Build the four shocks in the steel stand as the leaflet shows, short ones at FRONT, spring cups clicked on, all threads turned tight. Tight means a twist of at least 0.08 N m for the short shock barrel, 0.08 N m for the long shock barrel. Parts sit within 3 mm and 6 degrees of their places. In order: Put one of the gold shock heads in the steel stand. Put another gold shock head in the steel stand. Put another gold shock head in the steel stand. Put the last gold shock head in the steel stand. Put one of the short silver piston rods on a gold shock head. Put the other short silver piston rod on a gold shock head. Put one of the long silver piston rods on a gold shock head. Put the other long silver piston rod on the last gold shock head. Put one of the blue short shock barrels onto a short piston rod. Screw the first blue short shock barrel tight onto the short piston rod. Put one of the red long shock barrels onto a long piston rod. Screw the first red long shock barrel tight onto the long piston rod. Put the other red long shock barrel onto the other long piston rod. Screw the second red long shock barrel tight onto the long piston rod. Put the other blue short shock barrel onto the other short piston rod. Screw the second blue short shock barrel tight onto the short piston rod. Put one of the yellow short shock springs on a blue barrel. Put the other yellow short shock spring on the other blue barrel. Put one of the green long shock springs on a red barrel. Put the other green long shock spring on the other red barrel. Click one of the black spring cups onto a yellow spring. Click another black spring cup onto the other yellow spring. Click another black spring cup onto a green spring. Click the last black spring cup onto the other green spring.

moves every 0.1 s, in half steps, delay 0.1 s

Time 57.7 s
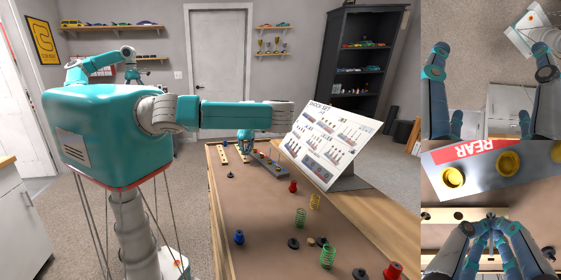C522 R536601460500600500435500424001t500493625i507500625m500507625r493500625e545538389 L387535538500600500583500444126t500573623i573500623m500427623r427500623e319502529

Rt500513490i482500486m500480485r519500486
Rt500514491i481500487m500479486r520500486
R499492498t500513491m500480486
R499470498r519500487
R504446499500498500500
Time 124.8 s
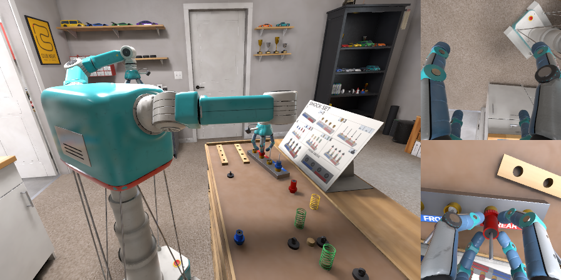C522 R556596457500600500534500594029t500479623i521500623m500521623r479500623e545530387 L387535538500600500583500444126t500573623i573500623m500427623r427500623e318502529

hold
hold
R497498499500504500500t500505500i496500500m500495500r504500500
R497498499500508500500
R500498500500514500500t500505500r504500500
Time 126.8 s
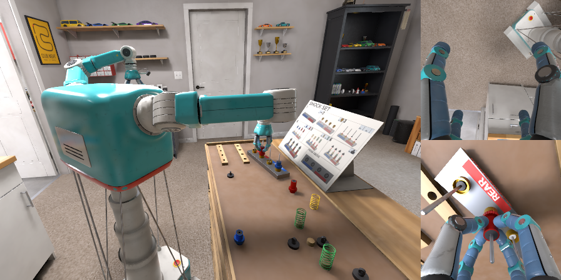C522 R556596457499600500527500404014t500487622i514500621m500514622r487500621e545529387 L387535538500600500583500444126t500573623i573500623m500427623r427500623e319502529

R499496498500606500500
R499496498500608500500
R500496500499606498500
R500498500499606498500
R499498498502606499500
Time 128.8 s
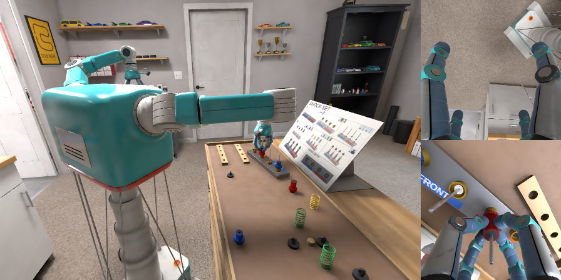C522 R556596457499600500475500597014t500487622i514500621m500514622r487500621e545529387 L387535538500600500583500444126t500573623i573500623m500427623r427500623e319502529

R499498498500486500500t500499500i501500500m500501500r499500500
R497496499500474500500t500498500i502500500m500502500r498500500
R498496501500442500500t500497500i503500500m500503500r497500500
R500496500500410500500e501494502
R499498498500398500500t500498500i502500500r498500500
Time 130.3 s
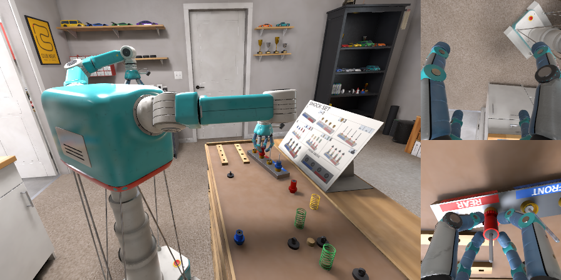C522 R556596457500600499446499416029t500479623i521500623m500521623r479500623e545530387 L387535538500600500583500444126t500573623i573500623m500427623r427500623e319502529

R497498499501392502500
R500496500502394499500
R499498498502394499500
R499498498500394500500
R499498498500394500500
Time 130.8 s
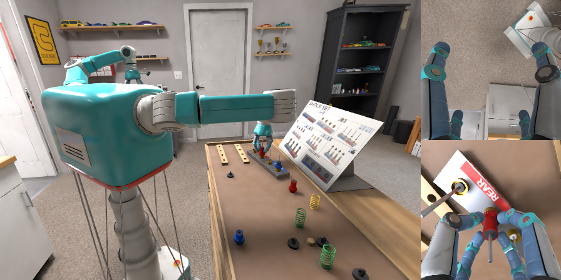C522 R556596457500600500542500409029t500479623i521500623m500521623r479500623e545530387 L387535538500600500583500444126t500573623i573500623m500427623r427500623e318502529

R500496500500394500500
R499496498500394500500
R497498499500394500500
R499498498500394500500
R500496500500392500500
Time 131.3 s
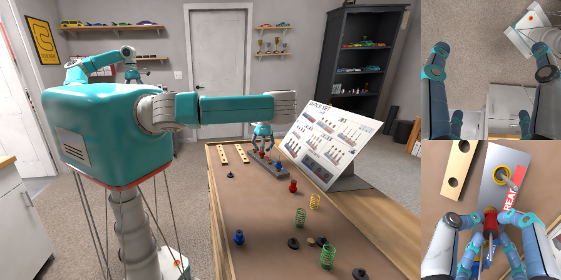C522 R556596457500600500599500485029t500479623i521500623m500521623r479500623e545530387 L387535538500600500583500444126t500573623i573500623m500427623r427500623e318502529

R500496500498392501500e500494506
R497498499498394501500
R497498499501394502500
R499498498501392502500
R502496499500400500500
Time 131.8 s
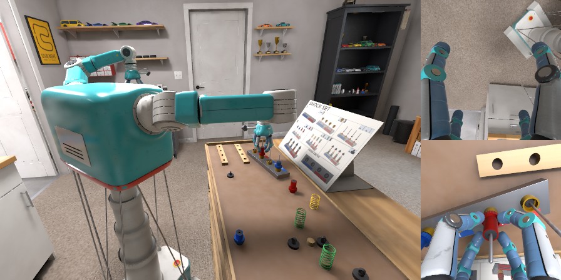C522 R556596457499600500566501575029t500479623i521500623m500521623r479500623e545530387 L387535538500600500583500444126t500573623i573500623m500427623r427500623e318502529

R500496500500438500500
R497498499500478500500
hold
hold
R499496498500504500500t500505500i497500500m500496500r504500500
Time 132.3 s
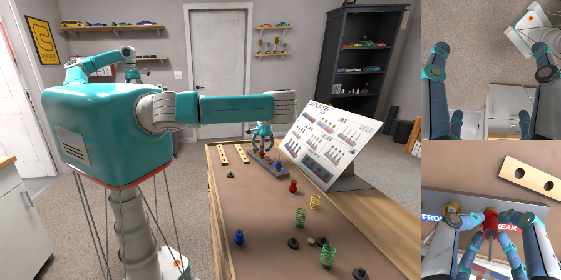C522 R556596457500600500533500594029t500479623i521500623m500521623r479500623e545530387 L387535538500600500583500444126t500573623i573500623m500427623r427500623e318502529

R499496498500508500500i496500500m500495500
R500496500500514500500t500506500i496500500r505500500
R500498500500526500500i496500500m500495500r505500500
R500498500500558500500t500502499i498500499m500497499r502500499
R499498498500590500500t500507497i491500496m500491496r509500496
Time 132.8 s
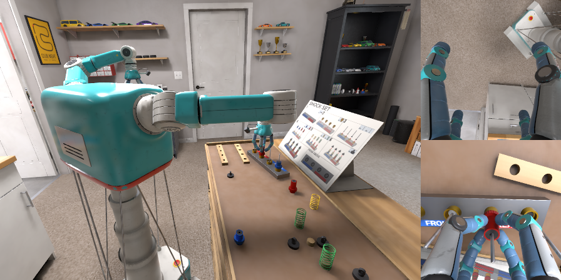C522 R556596457499600500549501587018t500485624i517500623m500516623r485500623e545530387 L387535538500600500583500444126t500573623i573500623m500427623r427500623e318502529

R499498498499604498500t500511494i485500492m500485492r515500492
R499496498499606498500t500513493i483500491m500482490r517500491
R499496498502606499500r516500491
R499496498502606499500e499492498 Le499500498
R499496498500608500500i484500491
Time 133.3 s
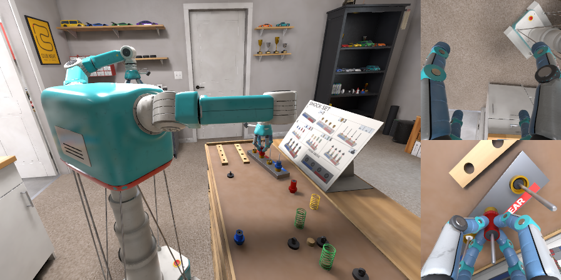C522 R556596457499600500600501509014t500487622i514500622m500514622r487500622e545531387 L387535538500600500583500444126t500573623i573500623m500427623r427500623e318502529

R500496500500606500500
R500498500499608498500
R497498499499608498500
R497498499500606500500
R499498498500606500500
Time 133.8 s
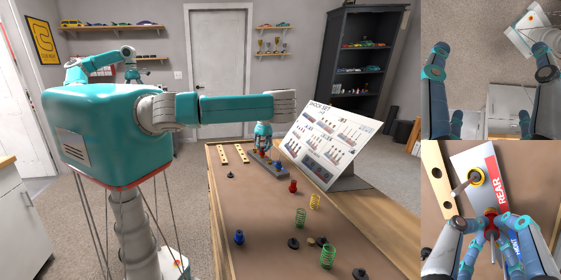C522 R556596457500600500562500422014t500487622i514500622m500514622r487500622e545530387 L387535538500600500583500444126t500573623i573500623m500427623r427500623e318502529

R499498498500608500500
R499498498499608498500
R499498498499606498500e500494500
R499496498499606498500
R500496500500606500500
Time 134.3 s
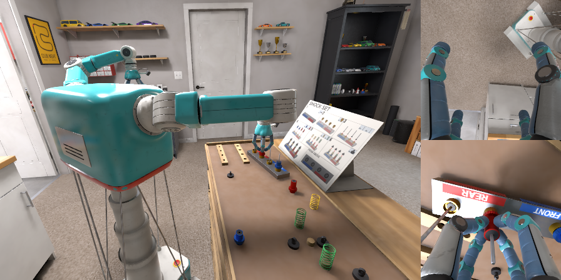C522 R556596457500600500468499405014t500487622i514500622m500514622r487500622e545530387 L387535538500600500583500444126t500573623i573500623m500427623r427500623e318501529

R500498500502606499500
R499498498499606498500
R499496498499608498500
R499496498500608500500
R499498498500608500500e501492502
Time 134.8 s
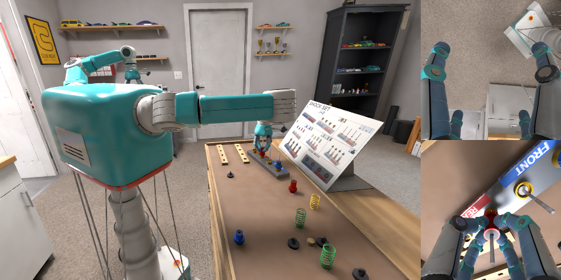C522 R556596457500600500403500476014t500487622i514500622m500514622r487500622e545530387 L387535538500600500583500444126t500573623i573500623m500427623r427500623e318501529

R499498498500606500500
R499496498499606498500
R499496498499606498500
R498496501500606500500
R498498501500606500500
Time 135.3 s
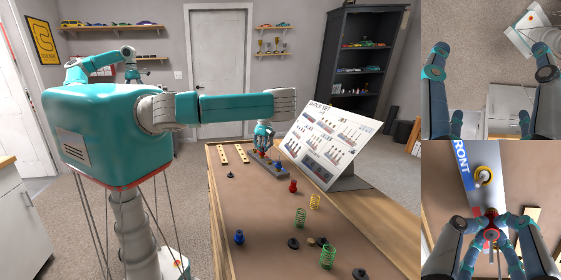C522 R556596457500600500427500568014t500487622i514500622m500514622r487500622e545529387 L387535538500600500583500444126t500573623i573500623m500427623r427500623e318502529

R499498498500600500500
R499498498500564500500
R499496498500522500500
hold
hold
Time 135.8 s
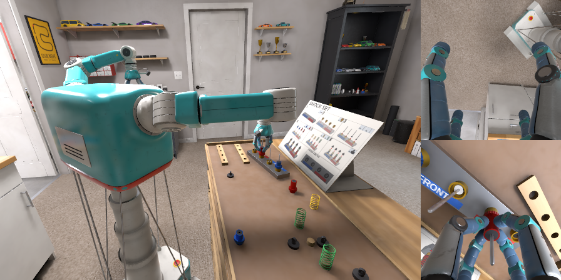C522 R556596457499600500476500597014t500487622i514500622m500514622r487500622e545529387 L387535538500600500583500444126t500573623i573500623m500427623r427500623e318502529

R499498498500496500500t500509495i488499494m500487493r512499494
R499498498500492500500t500503498i496500498m500495498r504500498
R499496498500486500500t500499500i501500500m500501500r499500500
R498496501500474500500t500498500i502500500m500502500r498500500
R498498501500440500500t500497500i503500500m500503500r497500500
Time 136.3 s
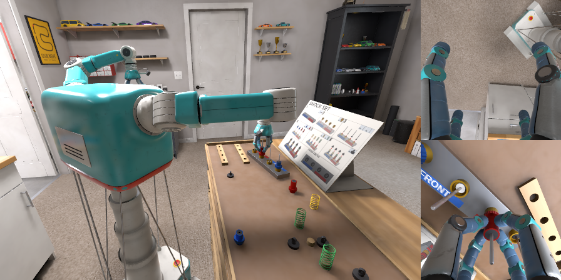C522 R556596457499600500468500595017t500485623i516500622m500516623r486500622e545529387 L387535538500600500583500444126t500573623i573500623m500427623r427500623e318502529

R499498498500408500500t500496500i504500500m500504500r496500500
R499498498500394500500i503500500m500503500
R499496498500392500500t500497500r497500500
R497498499501390502500t500498500m500502500r497500500
R499498498501390502500i501500501r498500501e501496502
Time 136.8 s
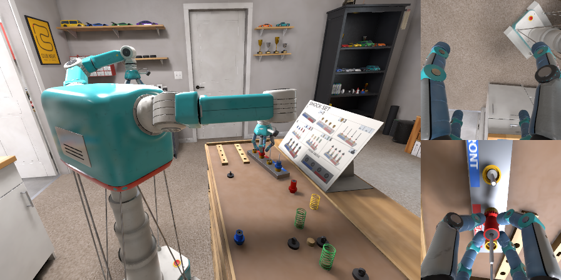C522 R556596457500600499407500537025t500481623i520500622m500519622r481500622e545529387 L387535538500600500583500444126t500573623i573500623m500427623r427500623e318502529

R499498498500390500500t500499501i501500501r498500501
R500496500502392499500i501500501m500501501
R497496499500390500500t500499500
R499496498500390500500
R499498498501390502500
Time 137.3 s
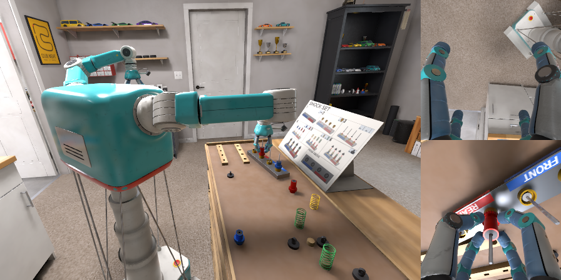C522 R556596457500600500421500439029t500479623i521500623m500521623r479500623e545529387 L387535538500600500583500444126t500573623i573500623m500427623r427500623e318502529

R499498498501390502500
R497498499500390500500
R498498501500392500500
R500498500500390500500
R499496498500390500500
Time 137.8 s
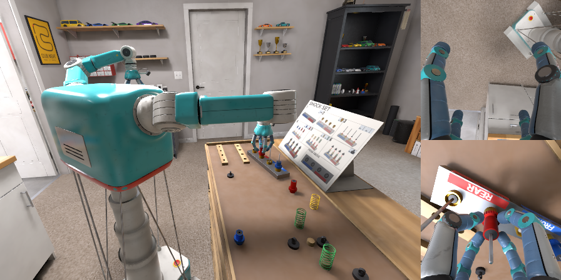C522 R556596457500600500510500401029t500479623i521500623m500521623r479500623e545530387 L387535538500600500583500444126t500573623i573500623m500427623r427500623e318502529

R499496498500390500500e500494500
R499498498501390502500
R500498500501392502500
R499498498500390500500
R499496498500390500500
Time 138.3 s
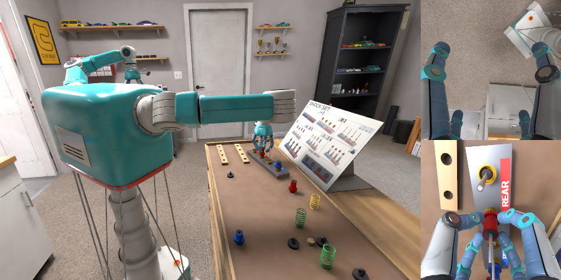C522 R556596457499600500590500457029t500479623i521500623m500521623r479500623e545530387 L387535538500600500583500444126t500573623i573500623m500427623r427500623e318501529

R499496498500390500500
R500498500501390502500
R500498500501400502500
R499498498500438500500
R499496498500476500500
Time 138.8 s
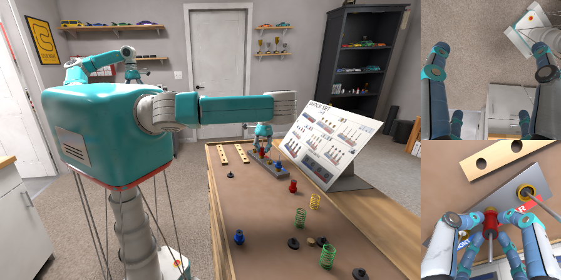C522 R556596457499600500587501549029t500479623i521500623m500521623r479500623e545530387 L387535538500600500583500444126t500573623i573500623m500427623r427500623e318501529

hold
hold
R497498499500504500500t500504500i496500500m500495500r504500500
R497498499500508500500t500505500i495500500m500494500r505500500
R499498498500514500500t500505500i495500500m500494500
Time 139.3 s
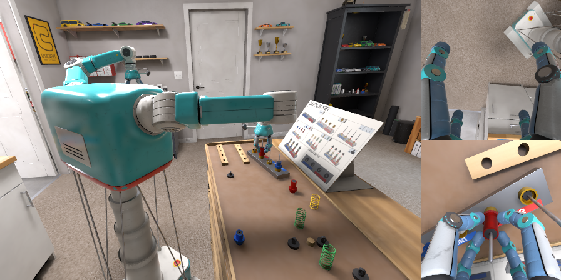C522 R556596457499600500586501551025t500481623i519500623m500519624r481500623e545530387 L387535538500600500583500444126t500573623i573500623m500427623r427500623e318501529

R500498500499526498500t500501500i498500500m500498499r501500500
R500496500499556498500t500504498i493500497m500493497r507500497
R499496498500584500500t500502500i498500500m500498500r503500500e500492500
R499496498502598499500t500504498i494500497m500493497r506500497
R499498498502602499500t500509496i487500493m500487493r512500494
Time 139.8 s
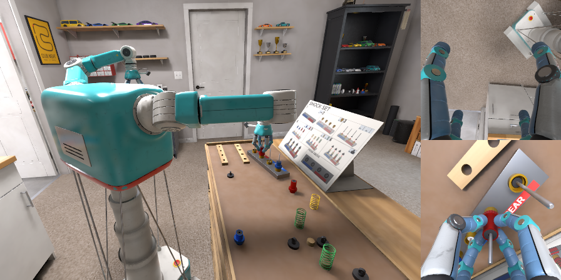C522 R556596457499600500600501504017t500484623i515500623m500515623r485500623e545530387 L387535538500600500583500444126t500573623i573500623m500427623r427500623e318501529

R497498499500600500500t500513493i481500489m500481489r518500490
R499496498500600500500
R500496500499600498500
R499496498499600498500
R497496499500600500500
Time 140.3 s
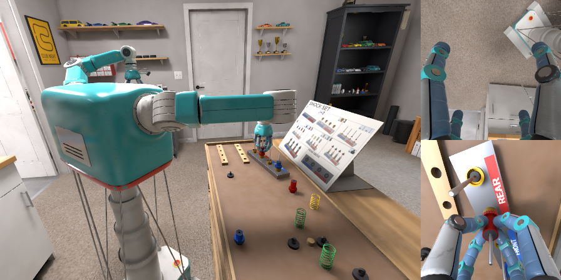C522 R556596457500600500563500422014t500486622i514500622m500513622r486500622e545530387 L387535538500600500583500444126t500573623i573500623m500427623r427500623e318501529

R499498498500602500500
R500498500500602500500
R500498500499600498500e500494500
R499498498499602498500
R499496498500600500500
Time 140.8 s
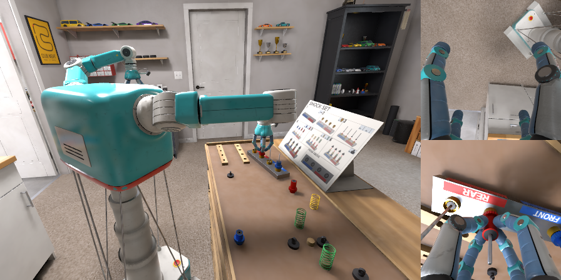C522 R556596457500600500474500404014t500486622i514500622m500513622r486500622e545530387 L387535538500600500583500444126t500573623i573500623m500427623r427500623e318501529

R499496498500600500500
R499498498499598498500
R499498498499578498500
R499496498500556500500
R500498500500546500500
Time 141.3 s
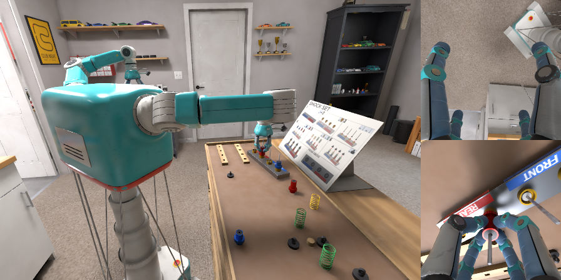C522 R556596457500600500411499453014t500486622i514500622m500513622r486500622e545530387 L387535538500600500583500444126t500573623i573500623m500427623r427500623e318502529

R500498500500544500500
R499496498500544500500
R499498498500544500500
R499498498499546498500
R499498498499546498500e500494500
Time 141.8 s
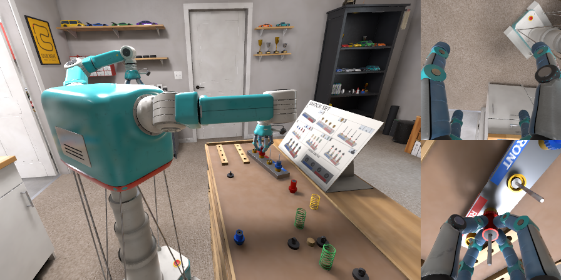C522 R556596457499600500400499493014t500486622i514500622m500513622r486500622e545530387 L387535538500600500583500444126t500573623i573500623m500427623r427500623e318502529

R500498500500544500500
R500498500500542500500
R499498498500532500500
R499498498500522500500
R500498500500498500500i483500491
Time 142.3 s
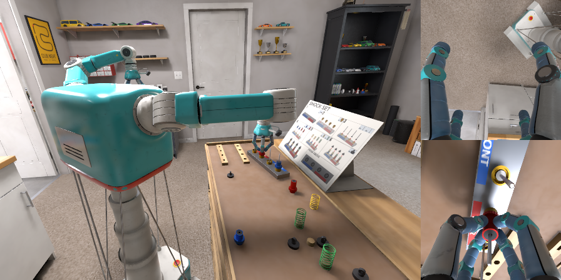C522 R555596457499600500404499528014t500485622i514500622m500513622r486500622e545529387 L387535538500600500583500444126t500573623i573500623m500427623r427500623e318502529

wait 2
R499498498
hold
Rt500510495i486500493m500486493r513500493
R499496498t500504499i495500498m500494498r505500498
R499494498t500499500i501500500m500501500r499500500
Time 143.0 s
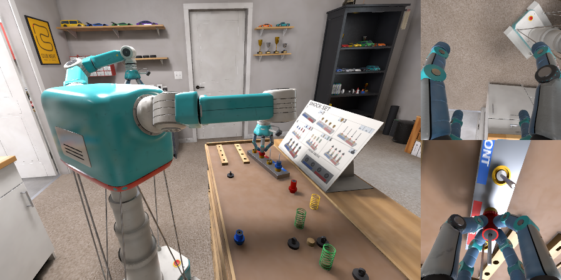C522 R555596457499600500403499525014t500485622i514500622m500513622r486500622e545529387 L387535538500600500583500444126t500573623i573500623m500427623r427500623e318502529

R500494500t500498500i502500500m500502500r498500500
R500490500t500497499i503500499m500503499r497500499
R500480500t500496499i504500499m500504499r496500499
R499470498t500493500i507500500m500508500r493500500
R499454498i507500501m500508501r493500501
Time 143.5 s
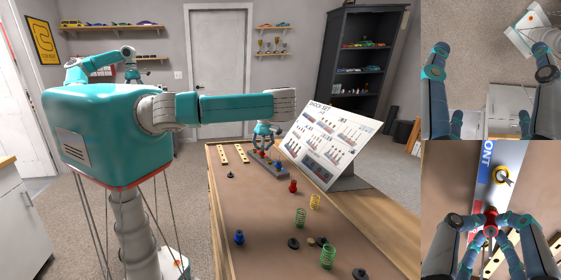C522 R556594457499600500403499526021t500481622i517500622m500516622r483500622e545528387 L387535538500600500583500444126t500573623i573500623m500427623r427500623e318502529

R499438498
R498426501r497500501
R499422496500498500500
R508446466500480500500
R515478430500460500500i501500500m500501500
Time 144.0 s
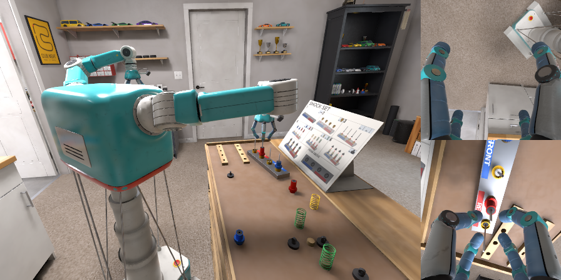C522 R556578457499600500403500525035t500476623i524500623m500524623r476500623e545522386 L387535538500600500583500444126t500573623i573500623m500427623r427500623e318502529

R518502408500452500500r499500500
R520512403501450502500
R519518405501448502500
R519520405500448500500
R521520404500448500500
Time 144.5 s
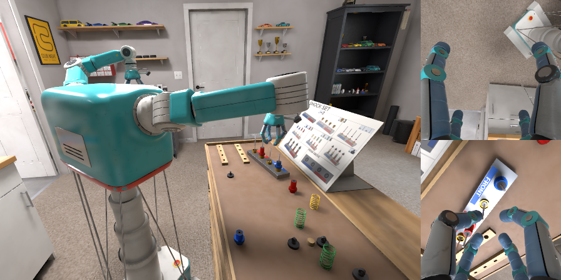C522 R560578434499600500401499483036t500476623i525500623m500525623r475500623e542517365 L387535538500600500583500444126t500573623i573500623m500427623r427500623e318502529

R519518405500450500500
R519524405500448500500
R518530410500448500500
R518532416500448500500
R515532423500448500500
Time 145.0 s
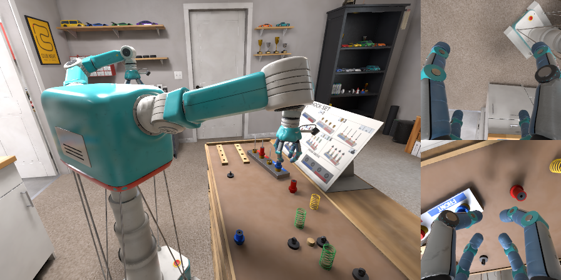C522 R566585409500600500421500439036t500476623i525500623m500525623r475500623e533511349 L387535537500600500583500444126t500573623i573500623m500427623r427500623e318502529

R511530444500448500500
R506526468500452500500
R503516484498468501500
R501504496
R498498501500498500500
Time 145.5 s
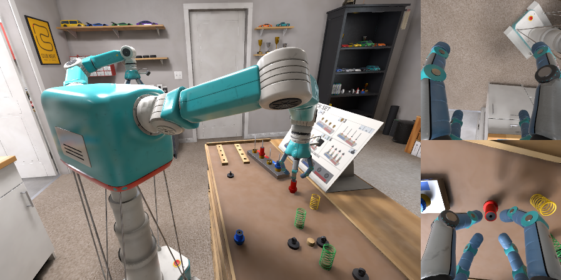C522 R568593397500600500453499412036t500476623i525500623m500525623r475500623e530508345 L387535537500600500583500444126t500573623i573500623m500427623r427500623e318502529

hold
hold
R499498498
R499506498
R500526500
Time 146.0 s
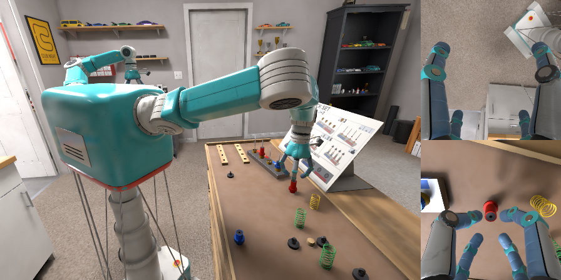C522 R568593397500600500453499412036t500476623i525500623m500525623r475500623e530508345 L387535537500600500583500444126t500573623i573500623m500427623r427500623e318502529

R501540502
R500540500
R499528498
R499512498
hold
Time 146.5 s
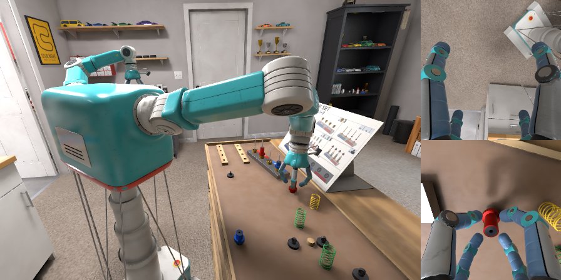C522 R568602397499600499453499412036t500476623i525500623m500525623r475500623e532512347 L387535537500600500583500444126t500573623i573500623m500427623r427500623e318502529

hold
Rt500503500i497500500m500497500r503500500
Rt500510500i489500500m500489500r511500500
Rt500503500i495500499m500496499r505500499
Rt500501500i498500500m500499500r502500500
Rt500503500i497500500m500497500r503500500
Rt500506498i492500497m500492497r508500497
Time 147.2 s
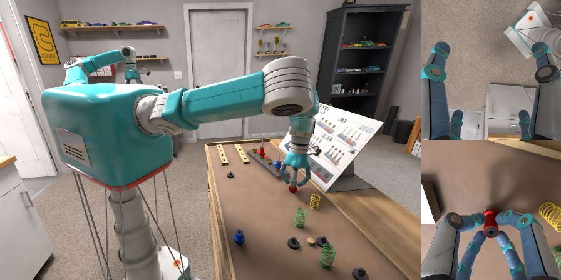C522 R569602397500600499453499412025t500481623i518500623m500519622r481500623e533512347 L387535537500600500583500444126t500573623i573500623m500427623r427500623e318502529

Rt500502500i498500500m500499500r502500500
Rt500501500i498500500m500499500r502500500
Rt500505498i492500497m500492497r508500497
Rt500511495i484500492m500484492r516500492
R500496500t500512494i483500490m500483491r517500490
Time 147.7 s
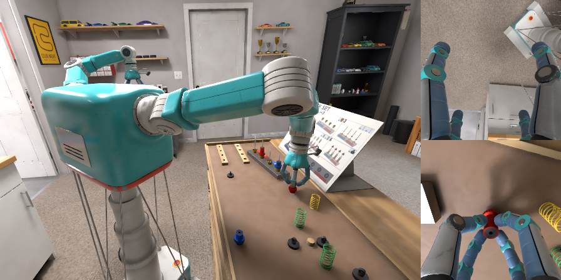C522 R569602397500600500453499412017t500485622i515500622m500515622r485500622e533512347 L387535537500600500583500444126t500573623i573500623m500427623r427500623e318502529

R500482500
R499464503500496500500t500510494
R496446518500466500500
R489434537500432500500
R485430558501416502500
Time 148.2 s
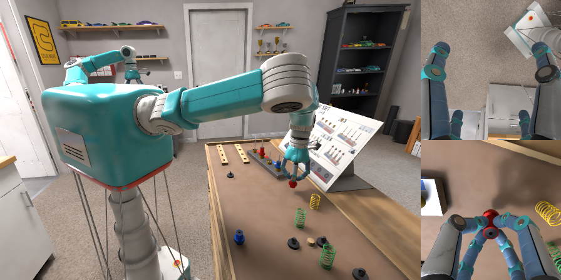C522 R568594400500600500469500405014t500486622i514500622m500514622r486500622e531510346 L387535537500600500583500444126t500573623i573500623m500427623r427500623e318502529

R483432569501412502500
R482434573500412500500
R482436573500412500500e521506537
R480452580501414502500e527512550
R478466592501412502500
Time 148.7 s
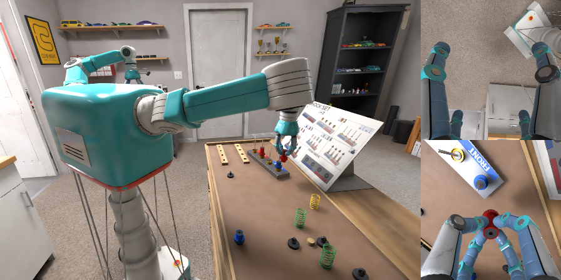C522 R564578416500600499541500409014t500486622i514500622m500514622r486500622e535511352 L387535537500600500583500444126t500573623i573500623m500427623r427500623e318502529

R475482595500412500500
R475486597502412499500
R475488595502414499500
R476488592500412500500
R477488594500412500500
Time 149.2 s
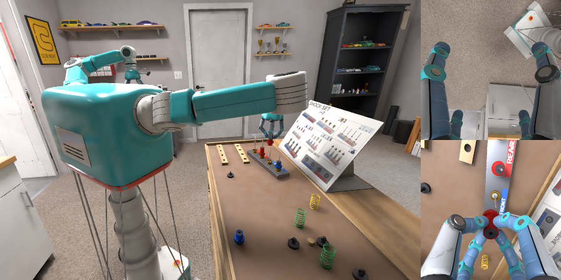C522 R558573442500600500595500468014t500486622i514500622m500514622r486500622e543518372 L387535538500600500583500444126t500573623i573500623m500427623r427500623e318501529

R477488594500414500500
R475490589500414500500
R478492579500412500500e494508578
R482500561502410499500e493502561
R490508539502416499500
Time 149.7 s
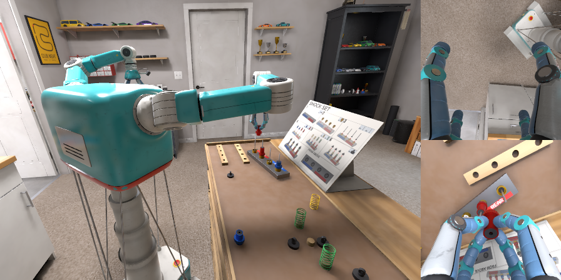C522 R552571467500600499588501548014t500486622i514500622m500514622r486500622e544523396 L387535538500600500583500444126t500573623i573500623m500427623r427500623e318501529

R495508516500446500500
R497502503500480500500
hold
hold
R499508498
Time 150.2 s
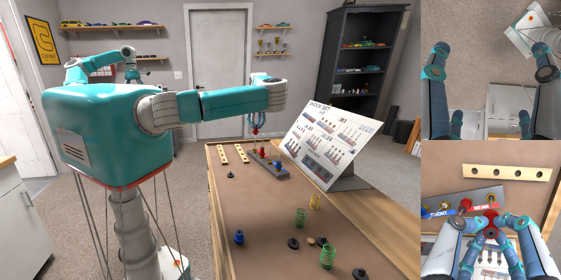C522 R550573472500600500561500579014t500486622i514500622m500514622r486500622e543524401 L387535538500600500583500444126t500573623i573500623m500427623r427500623e318502529

R500520500
R499530498
R499534498
R497538499
R497538499
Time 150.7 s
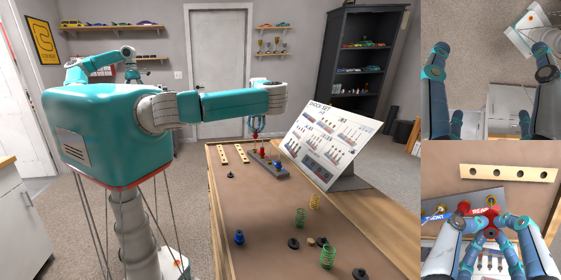C522 R551579472500600500561500579014t500486622i513500622m500514622r486500622e544527401 L387535538500600500583500444126t500573623i573500623m500427623r427500623e318502529

R499540498
R499540498
R499536498
R497530499
R500516500
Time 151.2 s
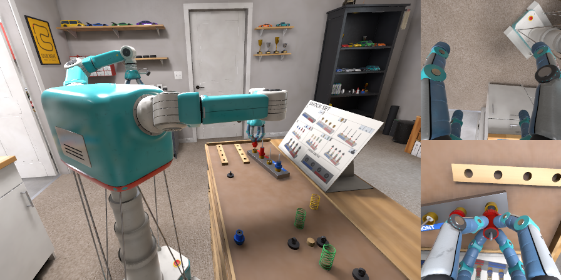C522 R550590472500600500561501579014t500486622i514500622m500514622r486500622e544532401 L387535538500600500583500444126t500573623i573500623m500427623r427500623e318502529

hold
hold
R497496499
hold
R501496497
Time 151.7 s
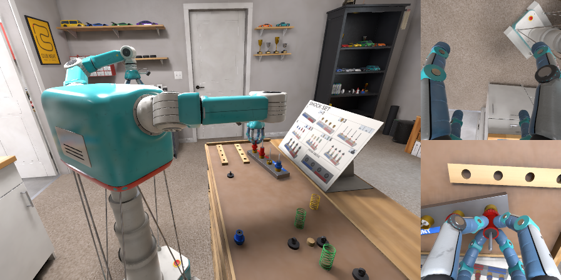C522 R550593472500600500561500579014t500486622i514500622m500514622r486500622e544533401 L387535538500600500583500444126t500573623i573500623m500427623r427500623e318502529

R504498499
R502502499
R499506498
R497506499
R497504499
